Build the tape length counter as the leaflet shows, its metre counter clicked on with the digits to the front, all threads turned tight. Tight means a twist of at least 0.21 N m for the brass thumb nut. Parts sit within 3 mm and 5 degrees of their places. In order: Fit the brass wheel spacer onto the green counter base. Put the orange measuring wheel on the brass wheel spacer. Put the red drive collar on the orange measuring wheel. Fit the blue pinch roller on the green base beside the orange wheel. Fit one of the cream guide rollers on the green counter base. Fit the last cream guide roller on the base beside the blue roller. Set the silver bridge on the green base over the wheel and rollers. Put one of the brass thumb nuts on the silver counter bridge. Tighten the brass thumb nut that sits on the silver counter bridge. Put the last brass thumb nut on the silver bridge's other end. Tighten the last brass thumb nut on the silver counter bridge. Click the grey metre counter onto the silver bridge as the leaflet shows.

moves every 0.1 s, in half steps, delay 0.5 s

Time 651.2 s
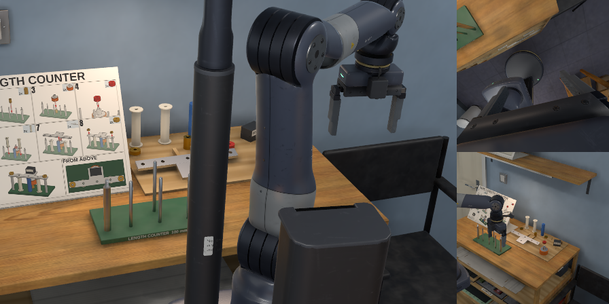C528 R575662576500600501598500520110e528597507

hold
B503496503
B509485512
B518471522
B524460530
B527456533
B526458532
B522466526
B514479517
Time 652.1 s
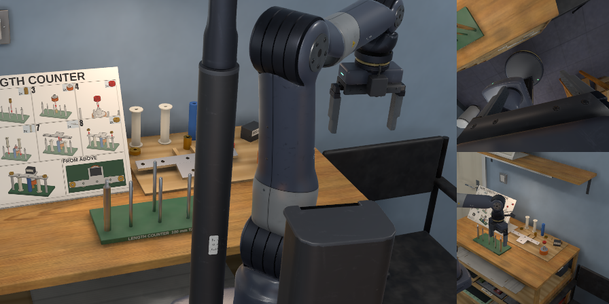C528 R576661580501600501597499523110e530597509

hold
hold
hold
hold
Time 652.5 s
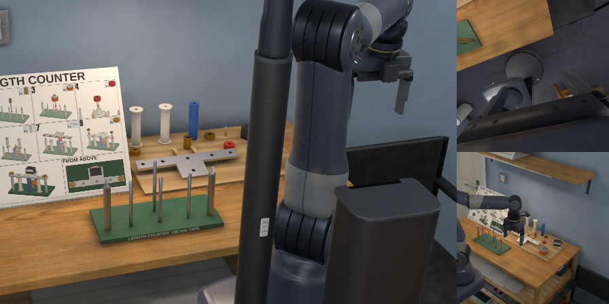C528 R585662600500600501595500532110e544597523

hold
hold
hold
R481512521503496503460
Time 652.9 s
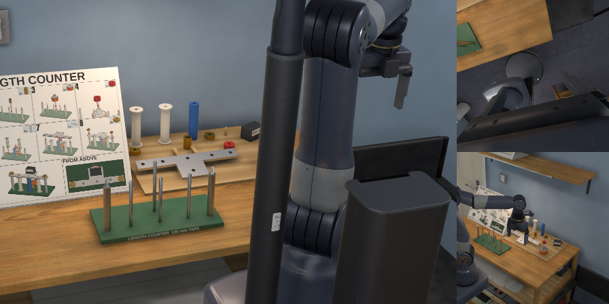C528 R585662603500600501594500534110e548597528

R460526543505494505460
R447536558507492506460
R439540565511490506460
R434544570510488508460
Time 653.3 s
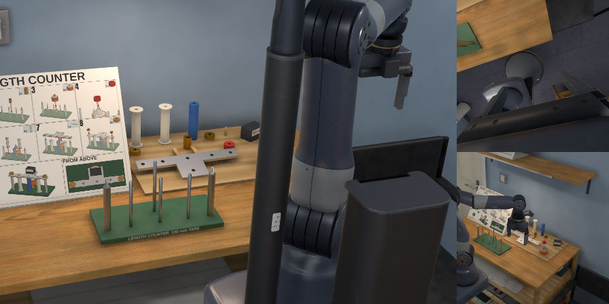C528 R585662603500600501594500534110e547597528

R431544571510488508460
R433544572512490509467
R434542570512490509500
R434542570510490508500
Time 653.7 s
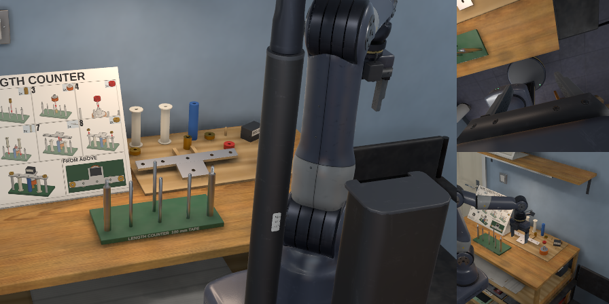C528 R577667613497600505592501538084e550596531

R433544572510488508500
R434544570512488509500
R434542570512490509500
R434542570512490509500
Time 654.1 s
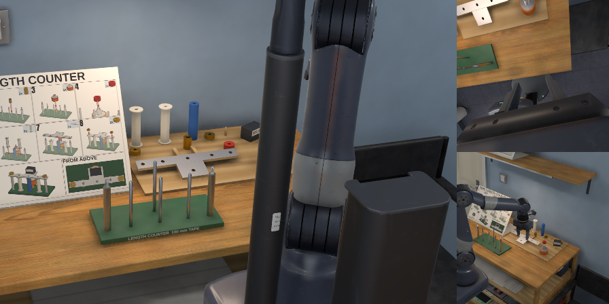C528 R562677628490599512589503546048e552596540

R433544572512488509500
R434542570510488508500
R434542570511490506500
R433542572513490507500
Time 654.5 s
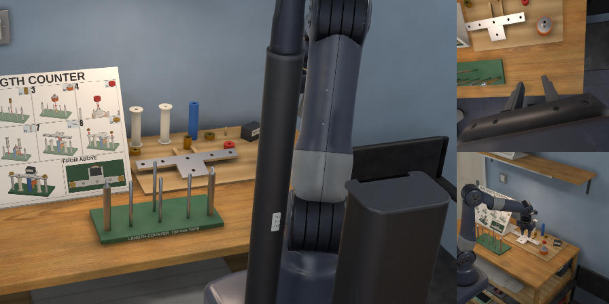C528 R548687643484597518584504554038e553598553

R433542572512488509500
R436540568512488509500
R436540568512490509500
R436540570510490508500
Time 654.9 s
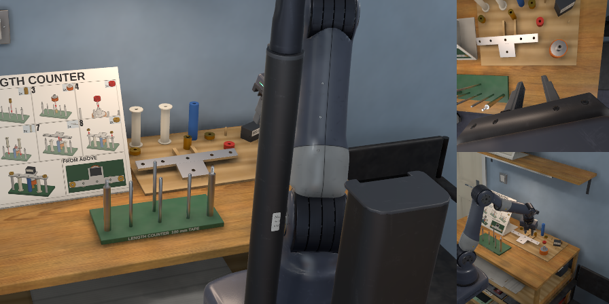C528 R533696658476594524579505561038e551602567

R436542570510488508500
R434542570512488509500
R434540570512490509500
R436540568512490509500
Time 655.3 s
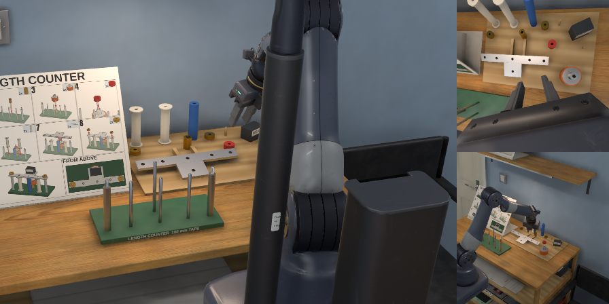C528 R519705673469591529574504567038e546609582

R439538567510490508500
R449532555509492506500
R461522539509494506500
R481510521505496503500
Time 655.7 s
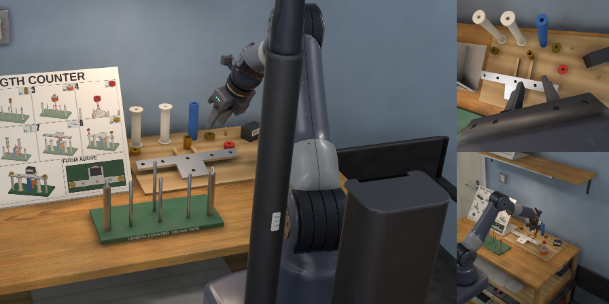C528 R504715689461586533568502573038e541620596

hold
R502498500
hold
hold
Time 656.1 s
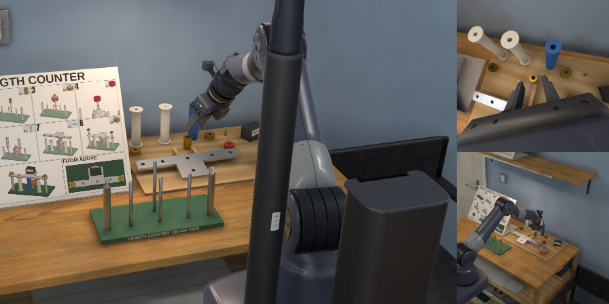C528 R492723701455582535563501578038e535633608

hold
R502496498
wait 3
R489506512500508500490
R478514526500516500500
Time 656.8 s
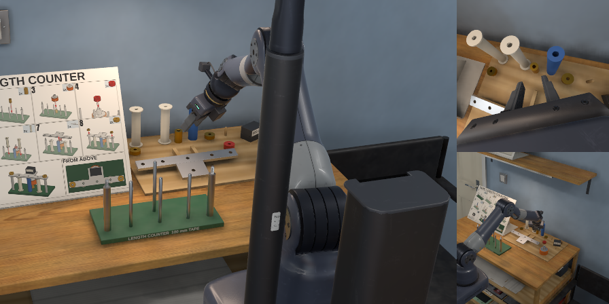C528 R490723703454581536562500579038e534636610

R470520533502520500500
R471520531502520500500
R479524522500514500500
R489528512500508500500
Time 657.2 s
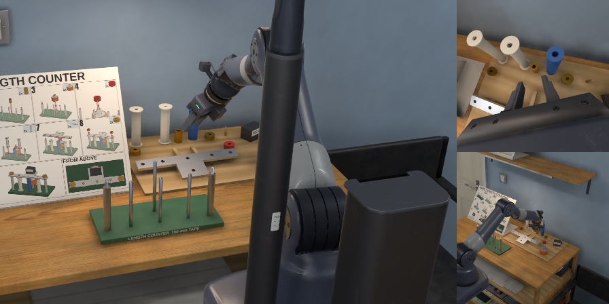C528 R490723704454581536562500578038e534636610

R497530505
R500526500
R502516498
hold
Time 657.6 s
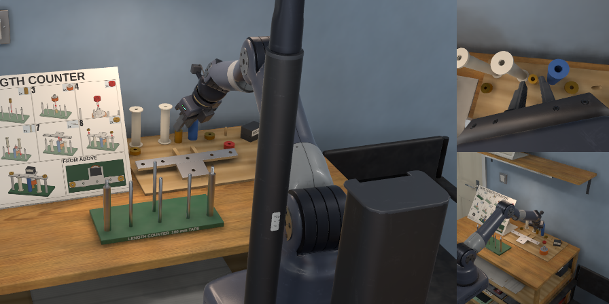C528 R484728710460581543573500569028e530642612

R502498498
R500498498500502500472
hold
hold
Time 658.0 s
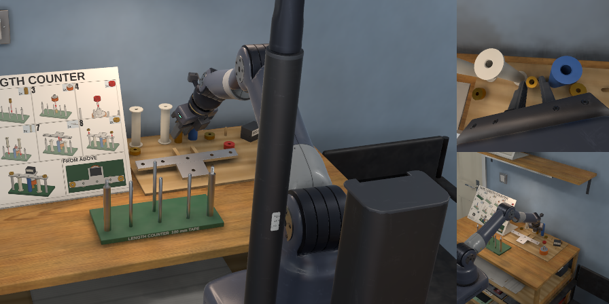C528 R483734712461581543574500567028e528647615

hold
hold
hold
R500474482500488502500
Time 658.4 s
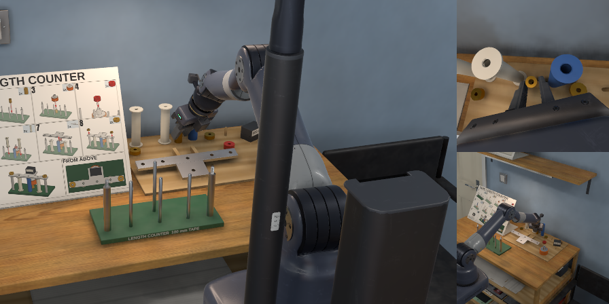C528 R483734712461581544575500567022e528647615

R496450460500474502500
R492442431502460500500
R488452405500450500500
R486454393500446500500
R485452388500444500500
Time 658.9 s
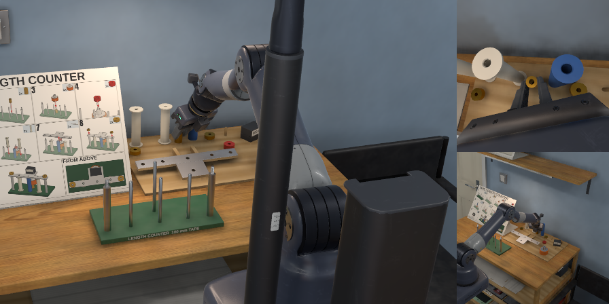C528 R483734711461581543574500567021e527647615

R485454388500444500500
R487454389498444502500
R489454389498442502500
R491454388498442500500
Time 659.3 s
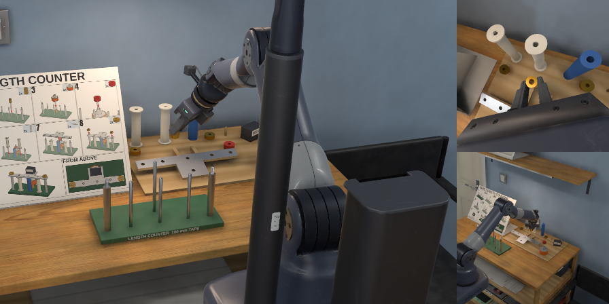C528 R481723695449581530550500587021e531636609

R491454388500444500500
R491454388500444500500
R493454390498444500500
R495456390498444500500
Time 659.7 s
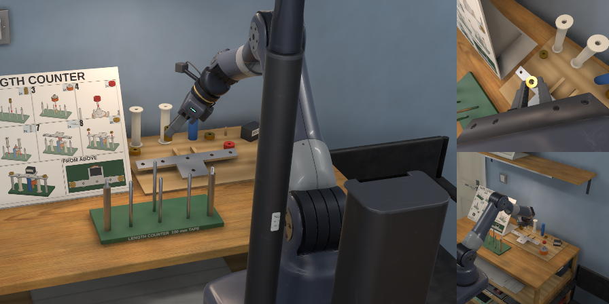C528 R478714672441581507511500599021e533624599

R495456390498442500500
R496460395500444500500
R499482412500450500500
R499506436498460500500
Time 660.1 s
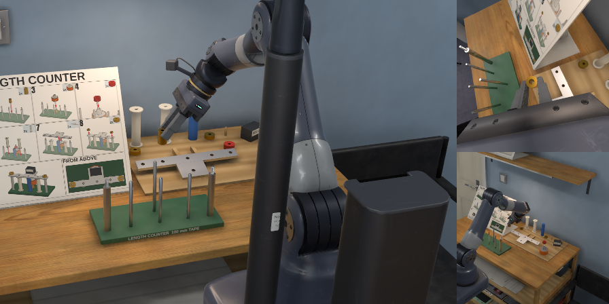C528 R475704648444581483470499595021e533616590

R499510465498476500500
hold
R502500498500498500500
hold
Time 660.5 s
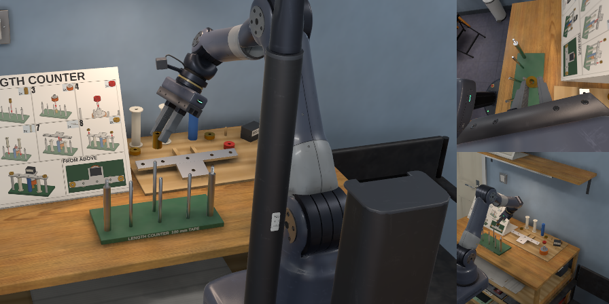C528 R474696626455581462434499575021e532610581

hold
R502508498
R500516498
R500520498
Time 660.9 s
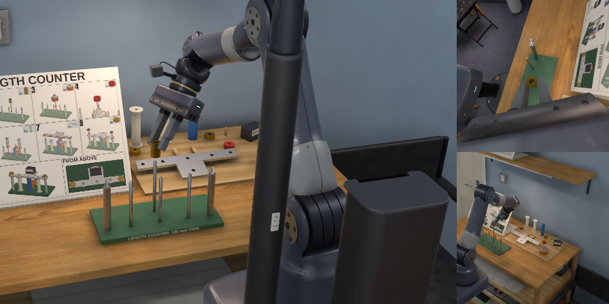C528 R474698619462581455424500565021e530610579

R500520498
R502522498
R502528500
R502542500
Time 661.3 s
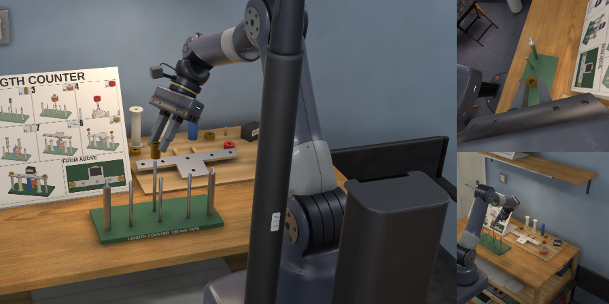C528 R474699619462581455423500564021e530610580

R502558498
R502574498
R502582498
R502576498
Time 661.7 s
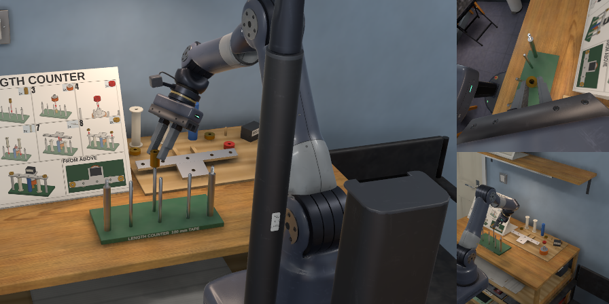C528 R474704619462581455424500564021e529612582

R502566498
R502548498
R502534498
R502520498
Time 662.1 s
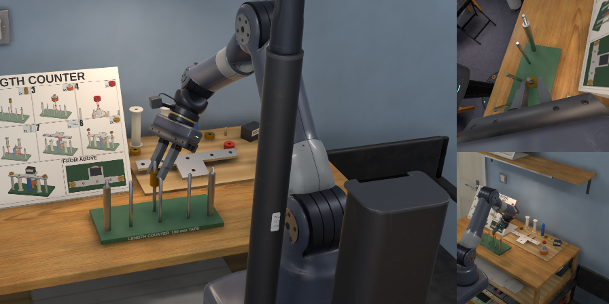C528 R474718619462581455423500564021e526616587

R502512498
hold
hold
R502502498500500500511
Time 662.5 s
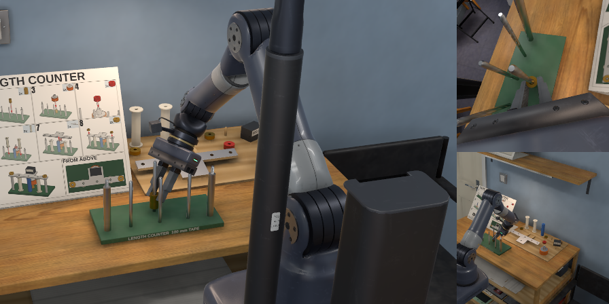C528 R474731620462581455423500564021e523623594

hold
hold
hold
R500482500
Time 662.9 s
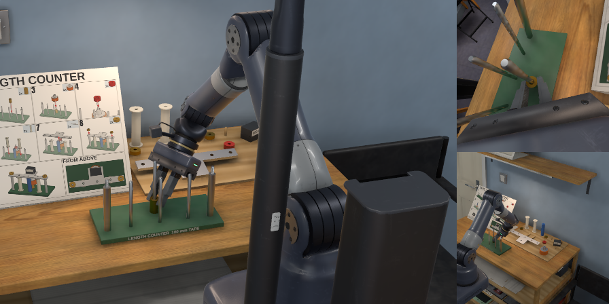C528 R474733620462581455424499564021e522624595

R500454500500502498500
R517446516503512495506
R544460544506530489500
R565476567508542483500
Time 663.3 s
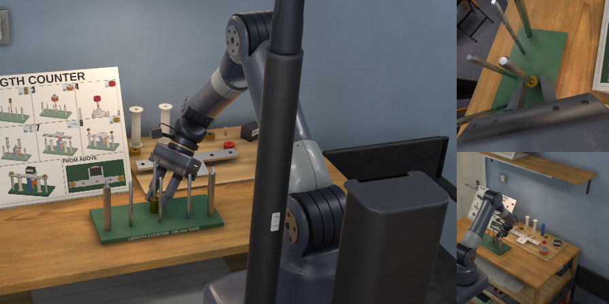C528 R474734619462581455424500565032e522624595

R574486575508546481500
R574490575510546484500
R578492576510546482500
R576492574508546481500
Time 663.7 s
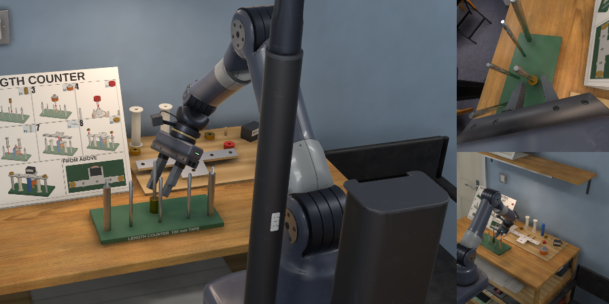C528 R476726622461583459428501569038e524620592

R578492576506546481500
R578492576506546481500
R578492574504546480500
R579490572502546480500
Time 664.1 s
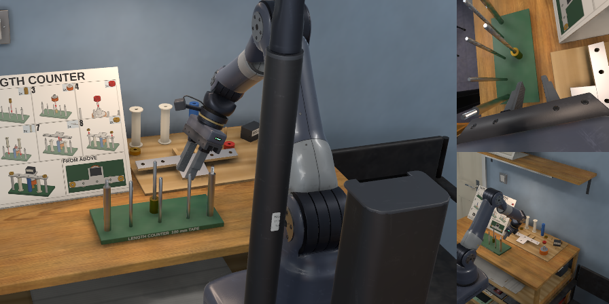C528 R491723638461589478456503590038e533616590

R579490572500546480500
R577490570498546481500
R581492573496546481500
R581492571496546479500
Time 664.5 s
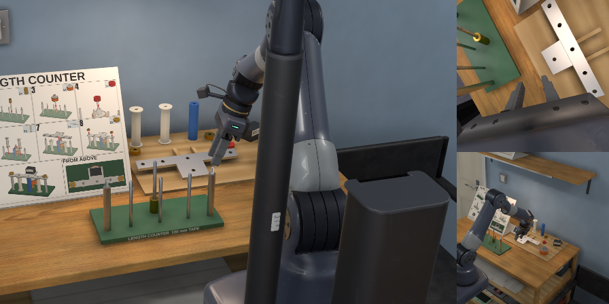C528 R508721655469595494490503599038e539616591

R579494570496546479500
R567504558496542483500
R550520542495536485500
R531524525496526489500
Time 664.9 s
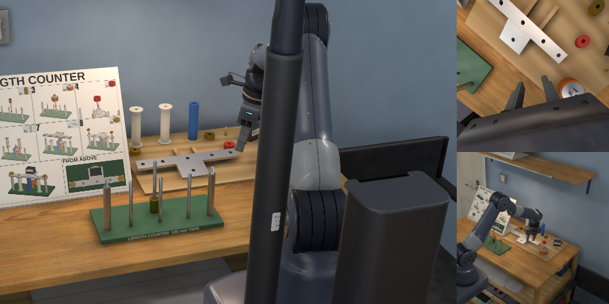C528 R525719671482598501525503597038e544619596

R512512509
hold
R500498498
hold
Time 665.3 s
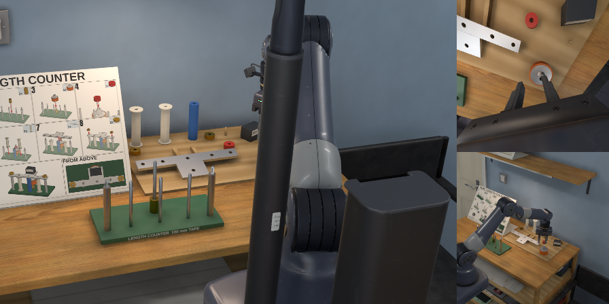C528 R541720685497600501555501584038e547628605

R498508498
R499520496502500500500
R499530496
R501534496
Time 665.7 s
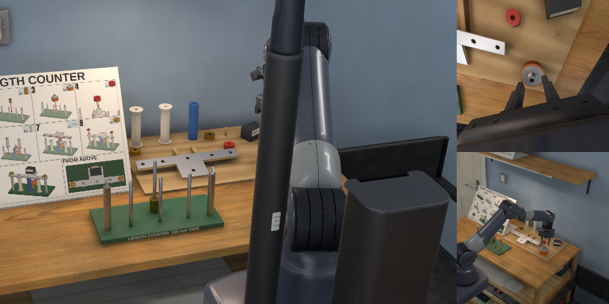C528 R544722687500600499561500579038e548632609

R501526496
hold
R500500498
hold
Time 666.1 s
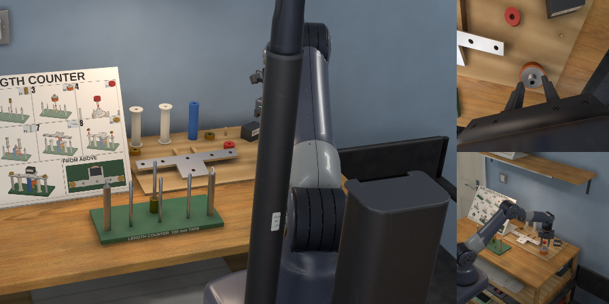C528 R543725687500600500561500579038e547633609

R500498498500500500462
R500498498
hold
hold
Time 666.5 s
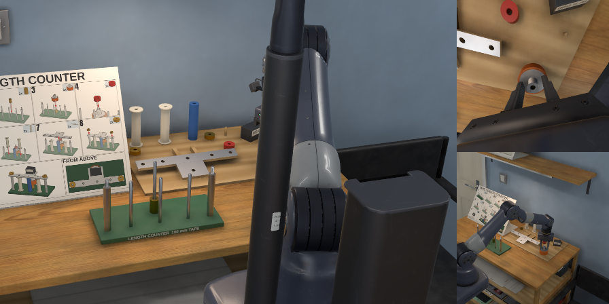C528 R543730686500600500561500579038e547634610

hold
hold
hold
hold
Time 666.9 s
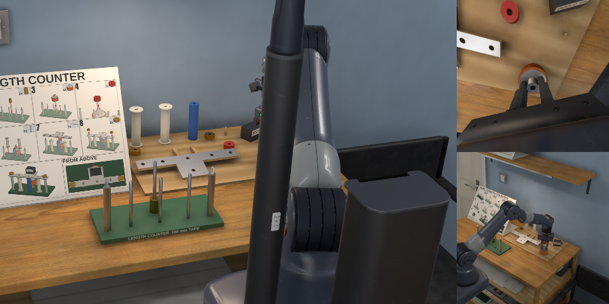C528 R543730686500600500561500579022e547634611

R490476488500502500500
R475454474
R452444455500504500500
R438452437500506500500
R429456430
R427456429500504500500
R427458429500506500500
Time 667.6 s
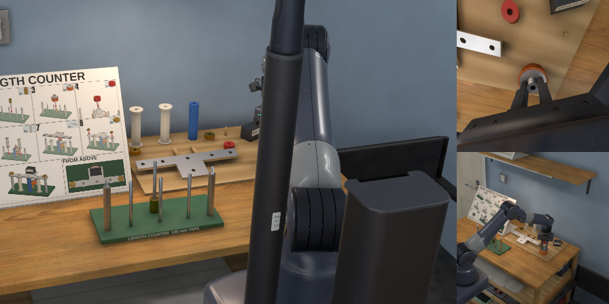C528 R543729686500600500562500579021e547633610

R428458427500506500500
R429458430500504500500
R429458430500504502500
R429458430498506502500
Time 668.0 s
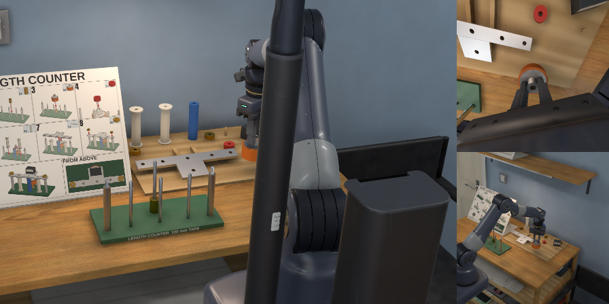C528 R530719674500600501564499577021e542622599

R429458430498506500500
R429458430500504500500
R429460430500504500500
R429460430500506500500
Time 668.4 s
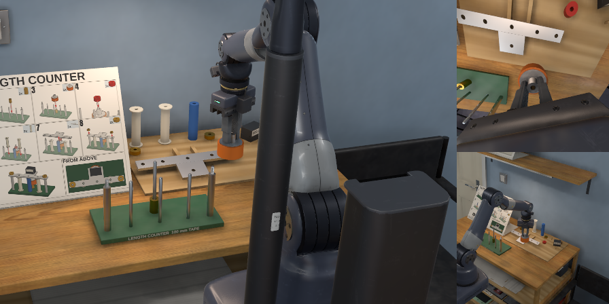C528 R514710659500600501567499574021e536613587

R429460431500506500500
R431460432500504502500
R432464434500504502500
R443484443500504500500
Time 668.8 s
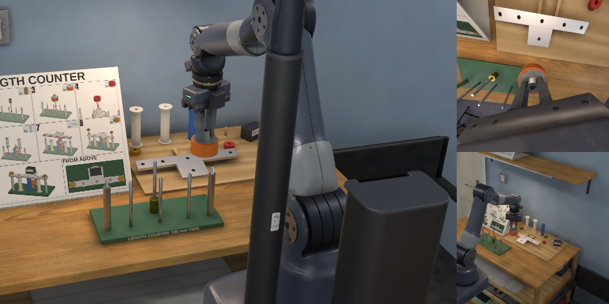C528 R498702644500600500570499571021e532607575

R458508458500504500500
R480512477
R495504493
hold
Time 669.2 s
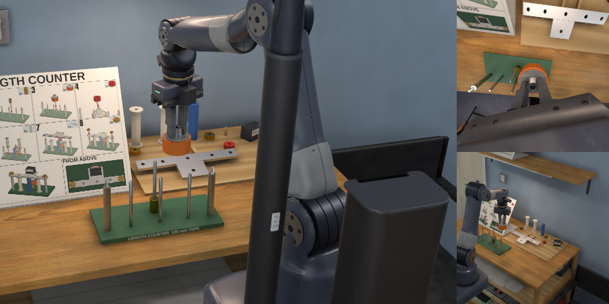C528 R483694629500600501573499569021e530604566

hold
hold
hold
R505502497
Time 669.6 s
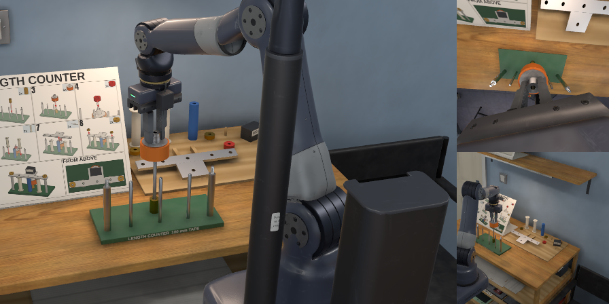C528 R473693620500600501574499567021e527604562

R507510497498500502500
R507516497
R504520499
R502528498
R502544498
R500568498
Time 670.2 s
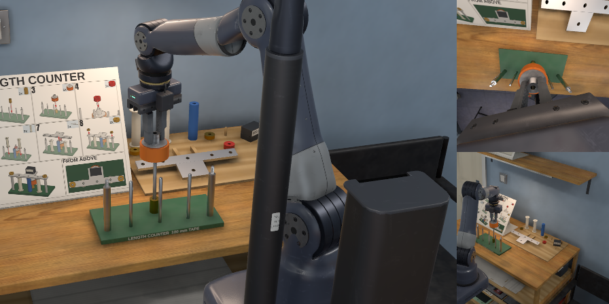C528 R473694620500600500574499567021e527604562

R500584498
R502576498
R504554499
R502528498
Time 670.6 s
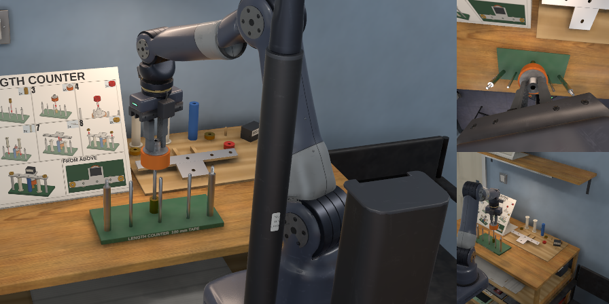C528 R474699619500600499574501567021e526604564

R502514498
R502504498
hold
hold
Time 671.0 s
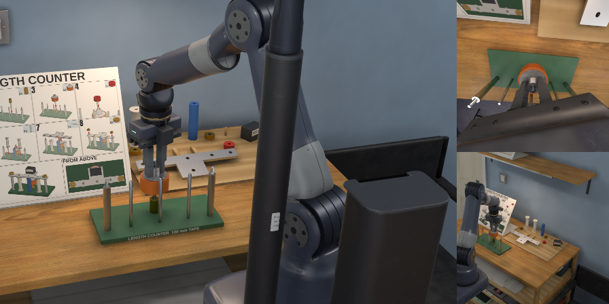C528 R473716619500600499574501567021e521608569

R502500498500500500511
hold
hold
hold
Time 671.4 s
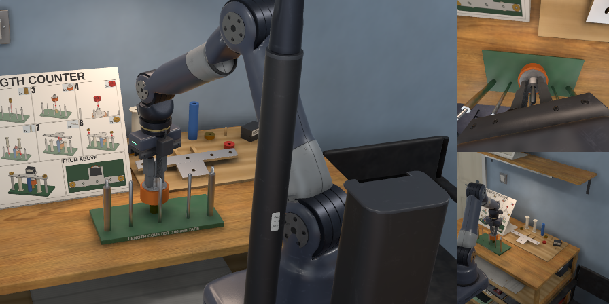C528 R473720619500600500574501567021e519610571

R502482500
R502452500
R505424505502502500500
R509414514502504502500
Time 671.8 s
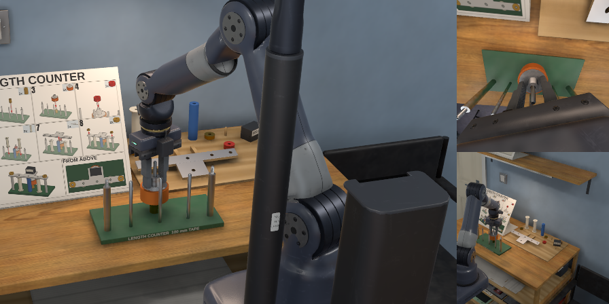C528 R473720619500600500574501567032e519610571

R520430539503504503514
R536470569503504503500
R548504590503506503500
R551522595503506503500
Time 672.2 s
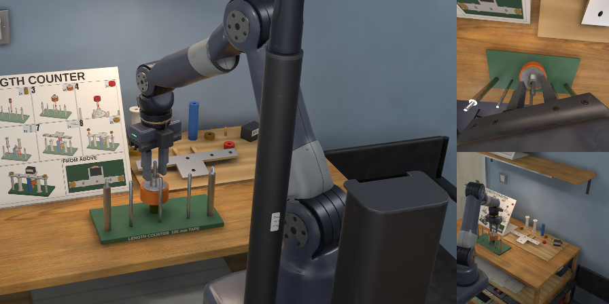C528 R473714619500600500574501567032e521608569

R550530593505504503500
R546534590505504503500
R547536588505506503500
R547538588
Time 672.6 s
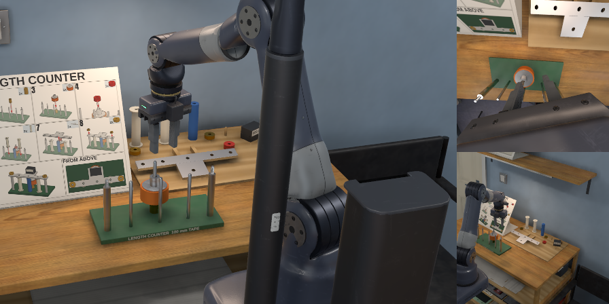C528 R479703630497600502577501564046e526606568

R548538588506504501500
R547536588505506503500
R547536588505506503500
R548538590505504503500
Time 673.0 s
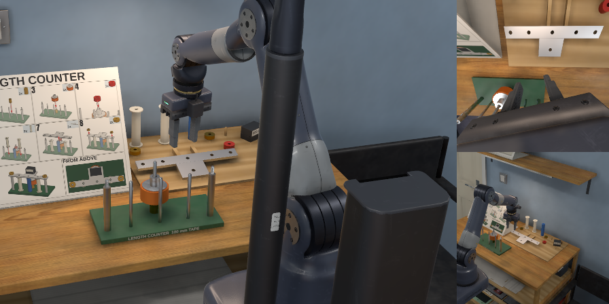C528 R489709650495600505579501561046e527611580

R547536588505504503500
R547536588505506503500
R547536588503506503500
R547536588503504503500
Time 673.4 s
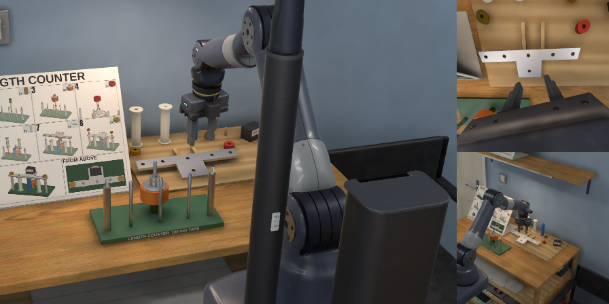C528 R499718670494599508581500558046e529620593

R541532576505504503500
R534526562506504501500
R522514540
R509506516
